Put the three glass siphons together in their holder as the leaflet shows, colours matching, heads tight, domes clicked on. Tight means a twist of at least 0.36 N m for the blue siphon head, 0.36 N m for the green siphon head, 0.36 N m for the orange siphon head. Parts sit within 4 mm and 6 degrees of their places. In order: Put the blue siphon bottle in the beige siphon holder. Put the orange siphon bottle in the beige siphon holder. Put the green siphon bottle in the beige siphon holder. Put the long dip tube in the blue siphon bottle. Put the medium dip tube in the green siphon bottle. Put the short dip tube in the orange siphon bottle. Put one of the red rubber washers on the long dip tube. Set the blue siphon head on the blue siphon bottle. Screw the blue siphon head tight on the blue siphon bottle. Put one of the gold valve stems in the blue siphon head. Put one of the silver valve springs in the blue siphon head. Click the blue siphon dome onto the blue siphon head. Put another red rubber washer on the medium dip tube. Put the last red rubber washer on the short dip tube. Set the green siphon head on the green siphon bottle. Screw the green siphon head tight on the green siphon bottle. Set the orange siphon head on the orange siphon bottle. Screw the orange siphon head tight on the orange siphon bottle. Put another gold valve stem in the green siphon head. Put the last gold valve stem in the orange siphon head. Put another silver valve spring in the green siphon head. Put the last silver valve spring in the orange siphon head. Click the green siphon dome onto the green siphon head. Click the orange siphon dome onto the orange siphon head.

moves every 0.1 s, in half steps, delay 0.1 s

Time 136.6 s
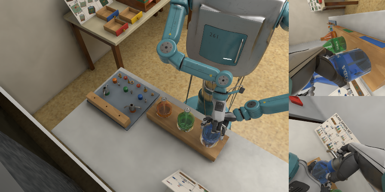C555 R564729365500600498471498404066t515506624i524587625m507588625e511675432 L564755367448557437577500437090t515506625i521399626m504402627e666684379

hold
Rt500504500i500497500m500497500
Rt500506500i500495500m500495500
Rt500506500i500495500m500495500
Rt500505500i500495500m500495500
Rt499505500i500495500m500495500
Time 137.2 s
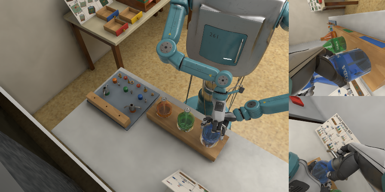C555 R564729365500600498471498404054t516513624i524581625m507582625e511675432 L564755367448557437577500437090t515506625i521399626m504402627e666684379

Ri500495500m500495500
Rt500504500i500495500m500495500
Rt500504500i500495500m500495500
Ri500495500m500495500
Rt500503500i500495500m500495500
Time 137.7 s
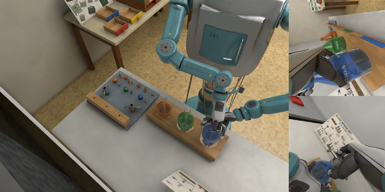C555 R564729365500600498471498404041t515518624i524574625m507574625e511675432 L564755367448557437577500437090t515506625i521399626m504402627e666684379

Rt500504500i500495500m500495500
Ri500495500m500495500
Rt500499500i500495500m500501500
Rt500505499i500498499m500498499 Lt500480503i498513503
Rt501516497i499494498m500493498
Rt502527494i498489497m499488496
